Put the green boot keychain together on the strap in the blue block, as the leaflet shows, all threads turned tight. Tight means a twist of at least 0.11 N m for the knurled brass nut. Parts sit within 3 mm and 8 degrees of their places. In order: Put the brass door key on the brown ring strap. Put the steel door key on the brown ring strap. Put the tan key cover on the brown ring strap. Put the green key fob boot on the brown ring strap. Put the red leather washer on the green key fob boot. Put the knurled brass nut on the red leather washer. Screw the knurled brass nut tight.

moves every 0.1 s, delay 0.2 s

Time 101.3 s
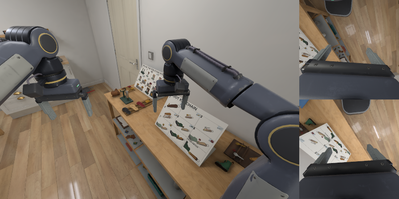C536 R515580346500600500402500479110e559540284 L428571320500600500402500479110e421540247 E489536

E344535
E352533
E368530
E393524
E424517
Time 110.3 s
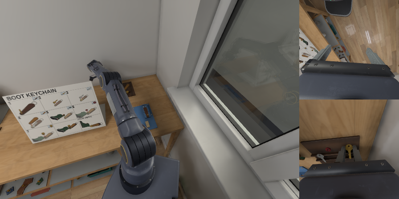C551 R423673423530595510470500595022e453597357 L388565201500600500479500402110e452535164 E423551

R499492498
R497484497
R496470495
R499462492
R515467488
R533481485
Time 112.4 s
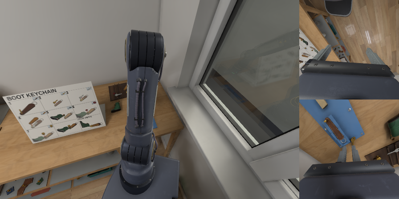C551 R487657371501600509401500512016e498538320 L388565201500600500479500402110e451535165 E423551

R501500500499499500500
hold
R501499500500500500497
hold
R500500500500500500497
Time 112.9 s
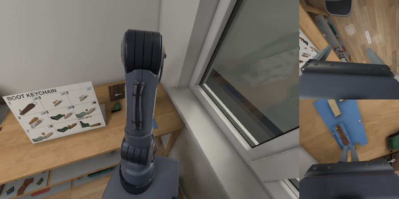C551 R490657366500600507400500503004e497536315 L388565201500600500479500402110e451535165 E423551

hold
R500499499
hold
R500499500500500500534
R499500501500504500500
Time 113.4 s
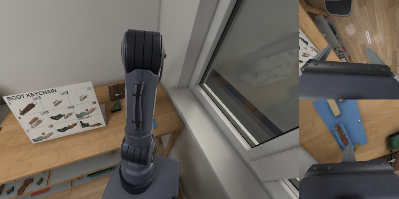C551 R489657366501600507400500503000e497536315 L388565201500600500479500402110e451535165 E423551

R496500503500509500500
R491501505499518500500
R487503508498527501500
R486506509498534501500
R487509508498537502500
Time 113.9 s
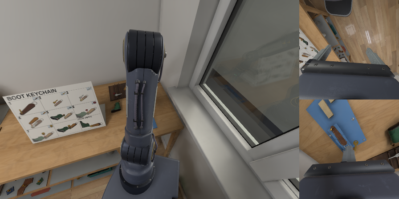C551 R486657368502600505403501523000e498537317 L388565201500600500479500402110e451535165 E423551

R489512506498537502500
R493514504498535502500
R496514501499523501500
R498513500500511501500
R500508499500504501500
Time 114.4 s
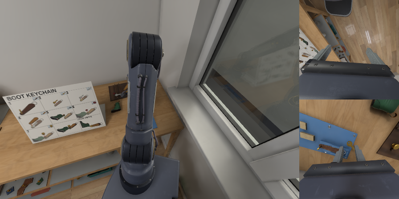C551 R481664372501600500436501577034e497542327 L388565201500600500479500402110e451535165 E423551

R501503499
hold
hold
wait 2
R501499500
R502499500
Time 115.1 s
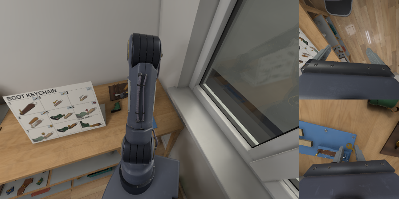C551 R480667372500600500441500581034e497544330 L388565201500600500479500402110e451535165 E423551

hold
hold
hold
R500505499501501500500
R500510499
R500511499500500500500
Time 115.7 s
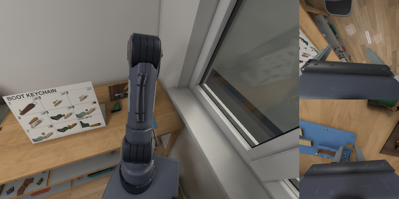C551 R480667372500600500441500581034e497544330 L388565201500600500479500402110e451535165 E423551

R500511499
R500510500
R501508499
R501504499
hold
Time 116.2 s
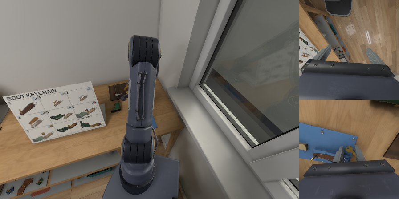C551 R480673372500600500441500581034e497547335 L388565201500600500479500402110e451535165 E423551

hold
R500500499500500500494
hold
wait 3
R501500500500500500494
hold
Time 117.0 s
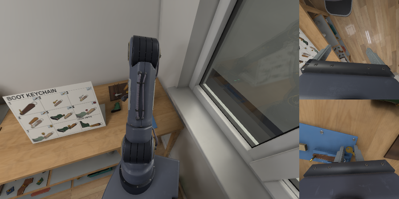C551 R480674372500600500441500581028e496548336 L388565201500600500479500402110e451535165 E423551

R501500500501500500494
hold
R501500499500500500494
hold
hold
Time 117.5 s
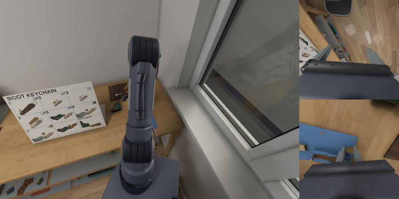C551 R480674372500600501441500581022e496548336 L388565201500600500479500402110e451535165 E423551

R501494499
R501486499500499500500
R501473498500494500500
R505464495500487500500
R515465482500480500500
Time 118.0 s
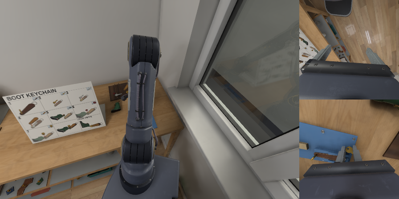C551 R480671372500600500441500581022e497546333 L388565201500600500479500402110e451535165 E423551

R526474469500476500500
R531486463500476500500
R530498464499479500500
R523507473499483500500
R515512482500486500500
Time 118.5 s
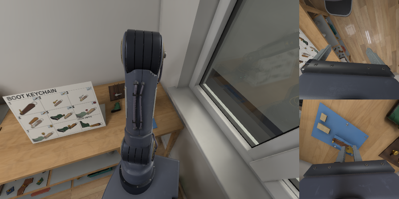C551 R490657361500600501416500555022e497536314 L388565201500600500479500402110e451535165 E423551

R508513491500492500500
R503511496500497500500
R501507498
hold
hold
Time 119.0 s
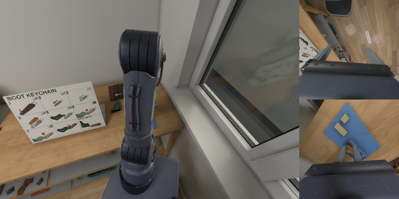C551 R497662352500600500407500536022e497536313 L388565201500600500479500402110e451535165 E423551

hold
R501501500
R501503500499500500500
R501505500
R500506499
R500509499
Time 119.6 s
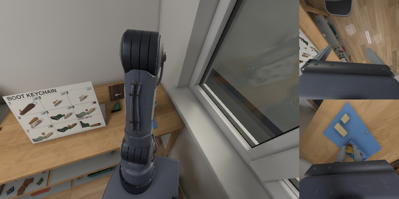C551 R497664352500600500407500536022e497536315 L388565201500600500479500402110e451535165 E423551

R501512499
R501512499
R500509500
R500505500
hold
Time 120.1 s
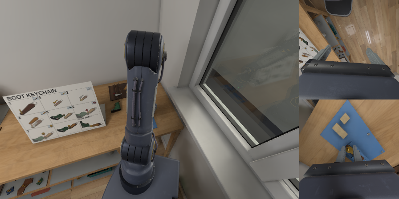C551 R497669352500600499407500536022e498539321 L388565201500600500479500402110e451535165 E423551

R501499499
hold
R501499500500500500512
hold
hold
R500500499
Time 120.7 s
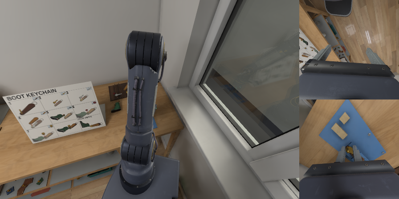C551 R497670352500600500407500536022e499540322 L388565201500600500479500402110e451535165 E423551

R500499499
R500492499
R500484501500501500500
R494473508500509500500
R486466518500518500500
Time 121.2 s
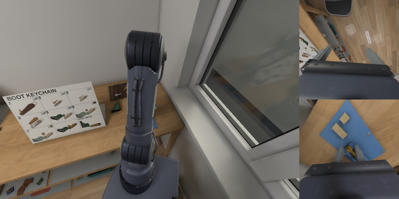C551 R497668352500600499407500536034e498539321 L388565201500600500479500402110e451535165 E423551

R476475532500522500500
R468491542500523500500
R462499547500523500500e504516535
R460500546500523500500
R458499542501523500500
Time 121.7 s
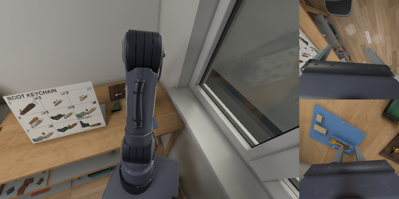C551 R484657368500600499425501566034e497538318 L388565201500600500479500402110e451535165 E423551

R452499539501523501500
R451500534501523501500
R449500531501522500500
R447499527500515500500e478524527
R447500524500507500500
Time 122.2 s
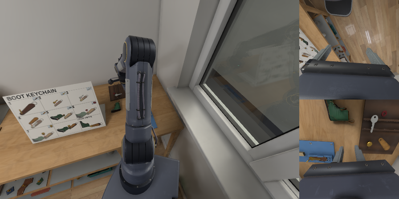C551 R459658390500600499460501592034e493549337 L388565201500600500479500402110e452535165 E423551

R459507518501502501500
R470514512501501501500
R485517506
R495515502
R500508500
